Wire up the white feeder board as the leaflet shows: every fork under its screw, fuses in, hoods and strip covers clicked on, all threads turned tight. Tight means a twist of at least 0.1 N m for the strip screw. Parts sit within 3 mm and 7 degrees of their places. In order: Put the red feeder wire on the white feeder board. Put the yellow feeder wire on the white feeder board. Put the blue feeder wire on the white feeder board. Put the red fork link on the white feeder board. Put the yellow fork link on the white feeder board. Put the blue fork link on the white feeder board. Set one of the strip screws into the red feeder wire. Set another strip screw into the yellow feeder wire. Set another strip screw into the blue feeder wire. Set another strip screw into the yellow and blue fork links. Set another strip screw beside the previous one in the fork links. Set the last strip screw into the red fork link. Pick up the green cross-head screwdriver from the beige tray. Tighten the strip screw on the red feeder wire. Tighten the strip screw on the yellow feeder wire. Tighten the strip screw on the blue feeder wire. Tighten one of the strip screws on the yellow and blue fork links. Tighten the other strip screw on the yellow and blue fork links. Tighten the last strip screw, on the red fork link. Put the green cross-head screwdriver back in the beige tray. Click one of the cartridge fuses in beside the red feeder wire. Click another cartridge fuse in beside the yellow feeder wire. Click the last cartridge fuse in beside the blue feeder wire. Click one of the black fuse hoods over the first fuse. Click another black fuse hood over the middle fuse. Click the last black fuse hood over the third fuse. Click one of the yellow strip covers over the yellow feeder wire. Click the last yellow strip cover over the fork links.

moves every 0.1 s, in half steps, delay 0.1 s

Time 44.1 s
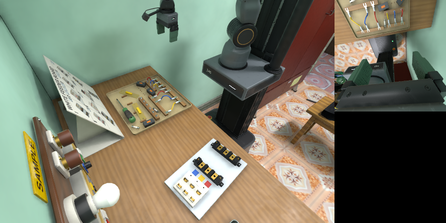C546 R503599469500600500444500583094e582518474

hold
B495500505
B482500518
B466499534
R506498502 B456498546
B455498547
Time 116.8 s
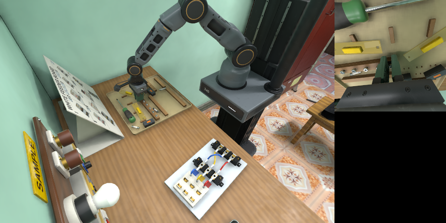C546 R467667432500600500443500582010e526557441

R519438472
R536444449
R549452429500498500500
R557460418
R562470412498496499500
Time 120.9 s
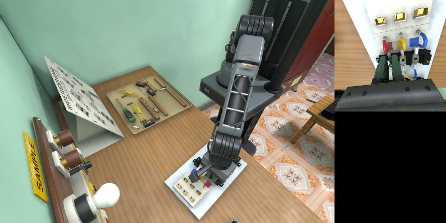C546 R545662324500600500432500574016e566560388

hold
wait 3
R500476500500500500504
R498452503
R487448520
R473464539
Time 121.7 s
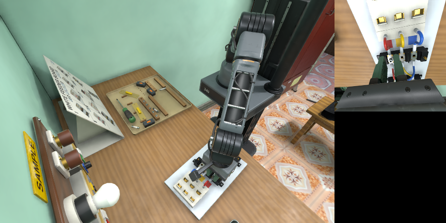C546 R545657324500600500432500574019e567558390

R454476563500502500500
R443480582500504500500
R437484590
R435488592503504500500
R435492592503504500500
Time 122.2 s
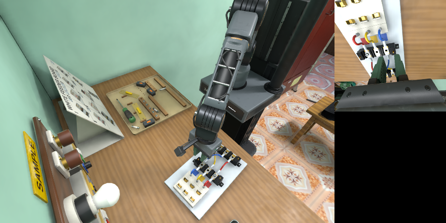C546 R532650341500600499434501575022e563548401

R434494593500504500500
R434496593500504500500
R435496592502504501500
R435498592502504501500
R435500592502504501500
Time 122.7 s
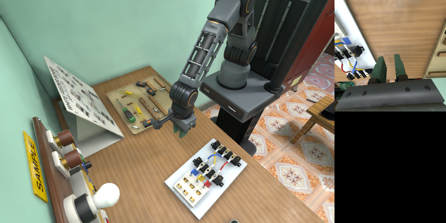C546 R515649365500600499437501577022e557543414

R434502593500506500500
R434504593
R435504592502504501500
R434506593502504501500
R434510593502504501500
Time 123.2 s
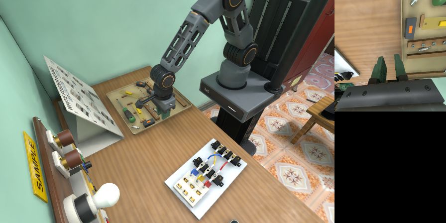C546 R498649389500600499440501580022e550542424

R435514592502504501500
R435516592502504501500
R435520589500504500500
R436528587500504500500
R442534579
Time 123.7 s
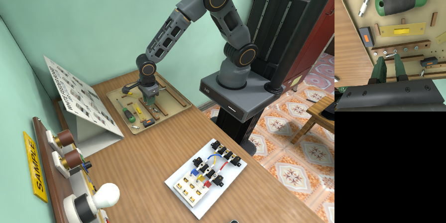C546 R480653413500600499443501582022e540545433

R460538555502502501500
R477538533
R490524513
hold
R498500499
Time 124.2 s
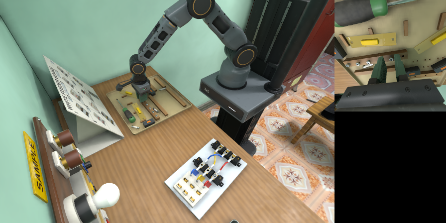C546 R471661426500600499444501583022e531552438

hold
hold
hold
R500510500
R500520500
R500526500
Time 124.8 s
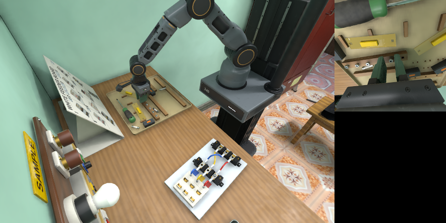C546 R471663426500600500444500583022e531553438

R500524500
R500514500
hold
hold
R500500500501500498494
hold
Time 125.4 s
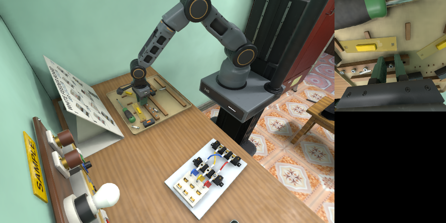C546 R471667426500600500444500583022e528555438

hold
hold
hold
R500500500500500500495
hold
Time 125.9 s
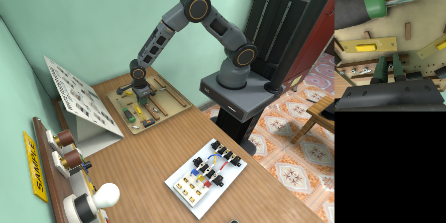C546 R471667426501600500444500583016e528555438

R500500500500500500497
hold
R500500500500500500497
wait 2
R501476498
R505452494
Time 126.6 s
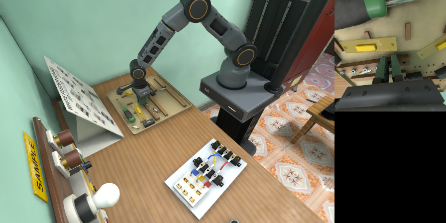C546 R471667426501600500444500583010e528555438

R518448473
R534458453500498500500
R548466431
R556472420500496500500
R559480412
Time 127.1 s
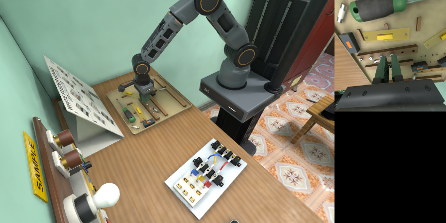C546 R477656417500600500443500582010e537548434

R561486410500496500500
R563488410498496499500
R565490408498496499500
R562492409500496500500
R563496410500494500500
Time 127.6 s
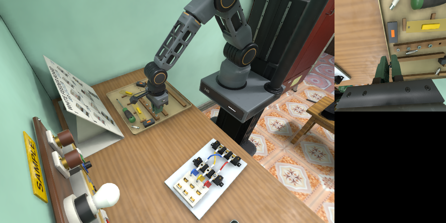C546 R494651394500600500441500580010e547543425

R563498410
R562498409498496499500
R562500409498496499500
R562500409498494499500
R563500407
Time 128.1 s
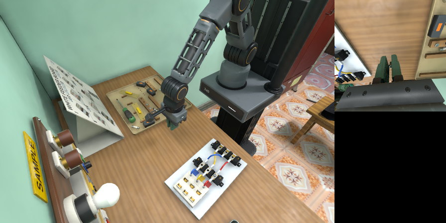C546 R511651370500600501437500578010e554543415

R562502409500496500500
R563502410500496500500
R563502410498496499500
R562502409498496499500
R559504412498496499500
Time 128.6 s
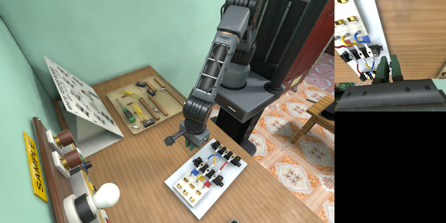C546 R528651346500600501434500575010e561547403

R551506426
R538508446
R520522470
R507536488
R500528497
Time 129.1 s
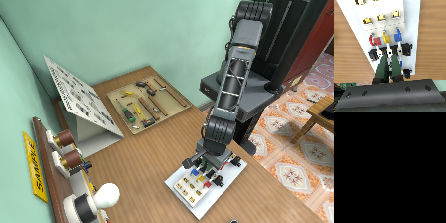C546 R540653330500600500433500574010e565554394

R500510500
hold
hold
R499510502500498500500
R499520502
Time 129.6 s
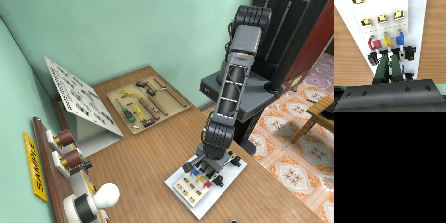C546 R540657329500600500433500574010e565556392

R499526502
R498522499
R500512500
R500504500
hold
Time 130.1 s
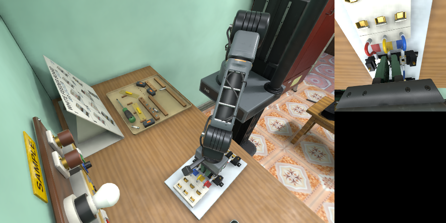C546 R540662330500600500432500574010e564558391

hold
R500500500500500500508
hold
hold
hold
hold
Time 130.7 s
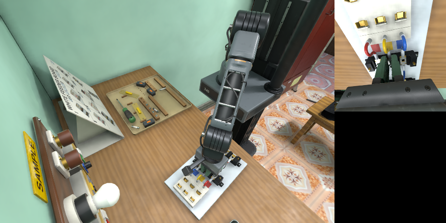C546 R540662330500600500432500574014e564558391

hold
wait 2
R500474500
R498452503500500500504
R489448517
R476464535
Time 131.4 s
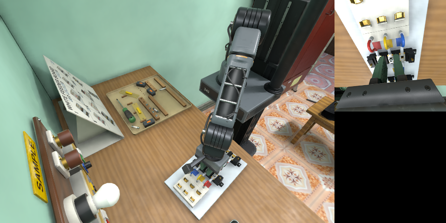C546 R540657330500600500432500574018e564556393

R458474559502502501500
R445478579502504501500
R439482587500504500500
R437488590500504500500
R437492590500504500500
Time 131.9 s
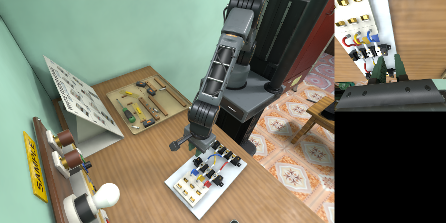C546 R528650346500600500434500575022e561547404

R437494593500506500500
R435496592
R435498592502504501500
R435500592503506500500
R437500590
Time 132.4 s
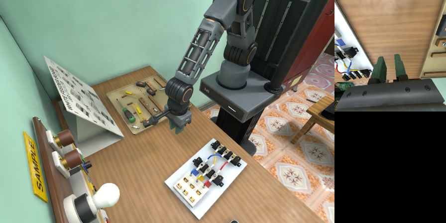C546 R511648370500600499437501578022e555542416

R435504592500504500500
R435506592500506500500
R437510590502506501500
R437512590502504501500
R437516590502504501500
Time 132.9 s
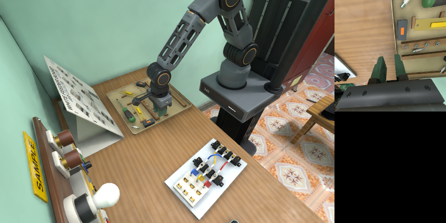C546 R494649393501600500441501581022e548542425

R438520588500504500500
R440530585500504500500
R445536579502504501500
R460540555
R478540529
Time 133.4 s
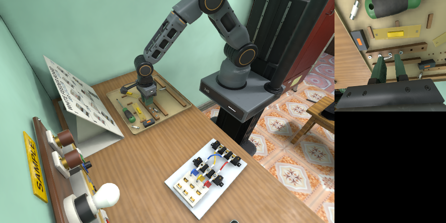C546 R478656416501600499444501583022e537548434

R490526510
hold
hold
hold
R500512500
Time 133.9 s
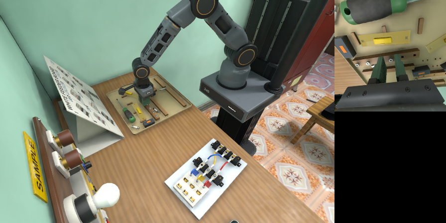C546 R475661420500600500444500583022e533551435

R500522500
R501526498
R501522498
R501514498
hold
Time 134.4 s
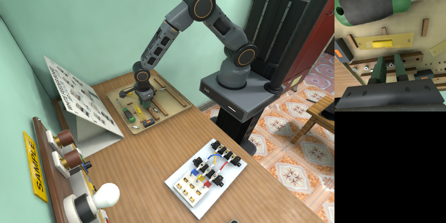C546 R476666420500600500444500583022e531553434

hold
R500498500500500500494
hold
hold
hold
R499500502500500500494
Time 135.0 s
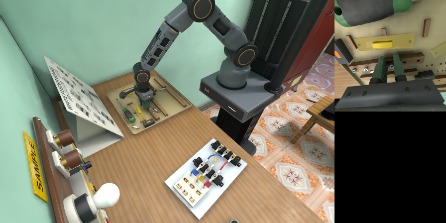C546 R475667420500600500444500583016e531554434

hold
R500500500500500500496
hold
hold
hold
R501478498500500500497
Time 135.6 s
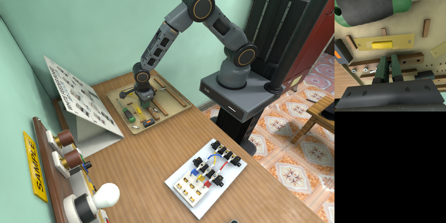C546 R475667420500600500444500583010e530554434

R504454495
R517446478
R530456457
R544464435500498500500
R554470423498496499500
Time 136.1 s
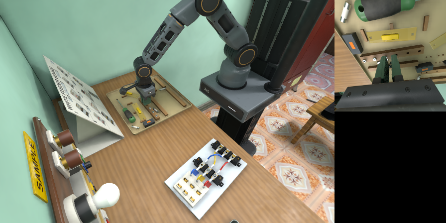C546 R479657415500600500444500583010e537548433

R558478414498496499500
R561484410500496500500
R561490410500494500500
R561490410500494500500
R561494410498496499500
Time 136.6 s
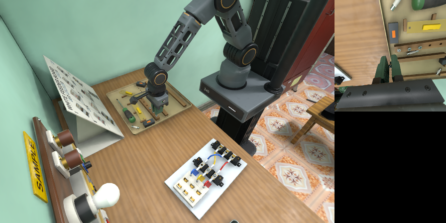C546 R494651393500600500441500580010e547543425

R561496410498496499500
R559498412498494499500
R561500410500494500500
R561500410500496500500
R561500410498496499500
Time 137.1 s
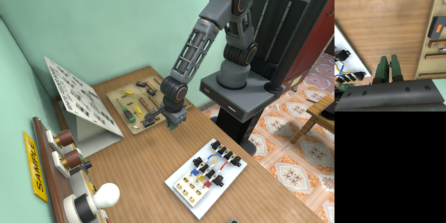C546 R510650370500600500437500578010e554543415

R561502410498494499500
R561504410
R561504410500496500500
R557502415500496500500
R548504431498496499500
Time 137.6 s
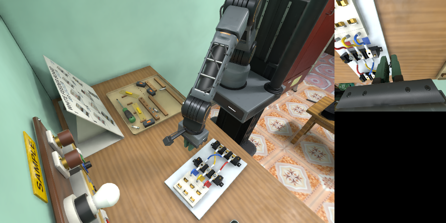C546 R527651346500600500434499575010e560548403

R533510450498498499500
R518524473
R506534489
R500526500
R499510502
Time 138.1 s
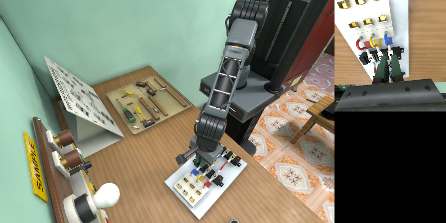C546 R535656335500600500433500574010e563553396

hold
hold
R498510499
R500520500
R500526500
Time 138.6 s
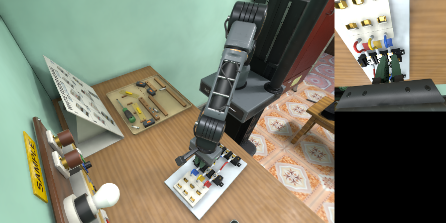C546 R535658335500600500433500574010e562554395

R500522500
R498514499
hold
hold
hold
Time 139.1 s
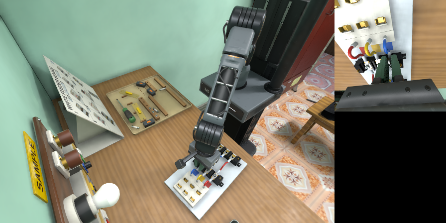C546 R535662335500600500433500574010e561556393

hold
R500500500500500500508
hold
hold
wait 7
R499476502
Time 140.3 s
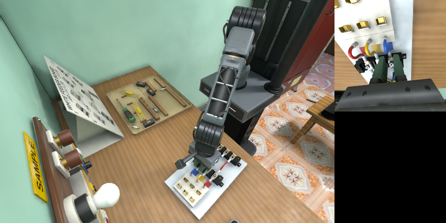C546 R535662335500600500433500574018e561556393

R496454505500500500504
R488448516
R479462531
R463474555
R450478575500504500500
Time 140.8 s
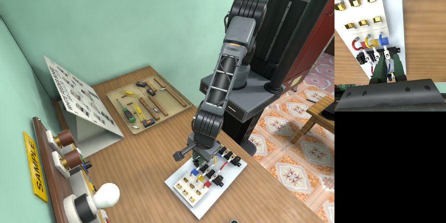C546 R532653338500600500433500574018e562551398

R442482586500506500500
R439486587
R439492590500504500500
R438494591500506500500
R439498590502506501500
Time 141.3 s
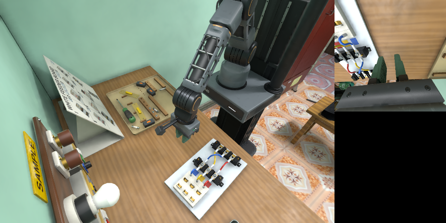C546 R517649360500600499436501576022e557544411

R439500590502506501500
R439502590
R437504590500506500500
R438508588
R441512588503506500500
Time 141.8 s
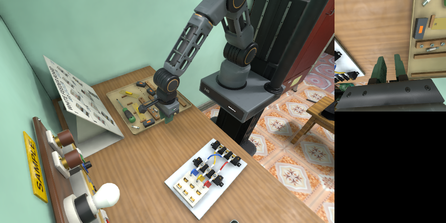C546 R501649383500600499440501580022e551542422

R439516590
R441520588502506501500
R443530582
R449538574500504500500
R463542552
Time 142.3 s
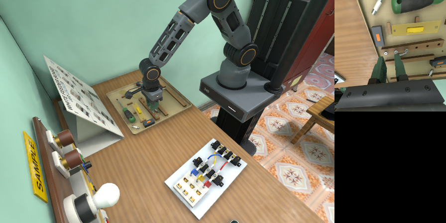C546 R485654406500600499443501582022e542545430

R480540530
R493524510
hold
R500500500
hold
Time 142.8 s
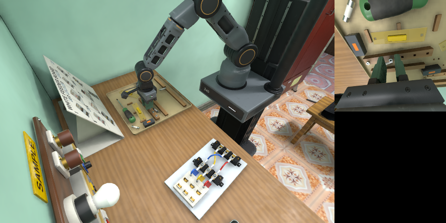C546 R480661414501600499444501583022e535550432

R500502500
R501512498502500501500
R501522498
R501526498
R498522499
R500514500
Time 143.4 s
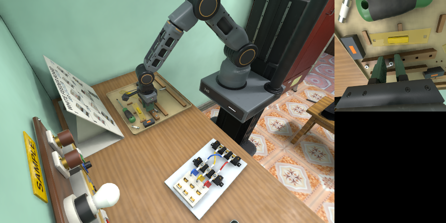C546 R480665413500600500444500583022e533552431

R500504500
hold
R500500500500500500494
hold
hold
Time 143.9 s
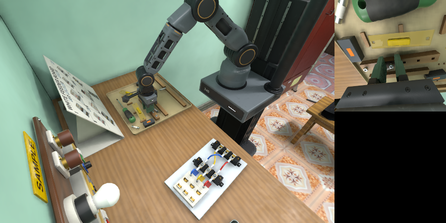C546 R480667413500600500444500583022e533553431

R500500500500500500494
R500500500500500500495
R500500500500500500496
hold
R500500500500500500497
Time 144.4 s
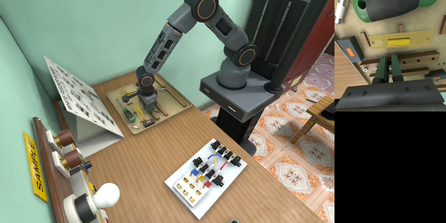C546 R480667413500600500444500583010e532553431

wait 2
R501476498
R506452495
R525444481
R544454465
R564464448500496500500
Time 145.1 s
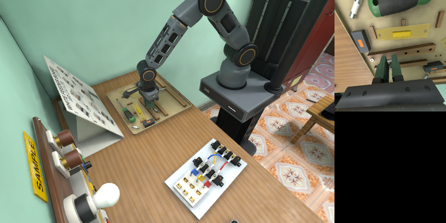C546 R483658411500600500444500583011e537548431

R577472438500494500500
R585480434
R586486433498496499500
R586490433498494499500
R588492431500494497500
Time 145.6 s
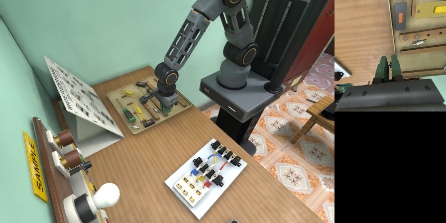C546 R504652394499600500441499581010e551540427

R588496431500494497500
R586498430498494499500
R586500430498494499500
R588500431500494500500
R588502431500496500500
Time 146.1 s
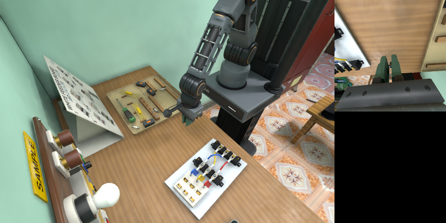C546 R527651377500600500436500577010e562537420

R588502431498496499500
R586504430500494497500
R585506431500494497500
R572508442
R555510454498498499500
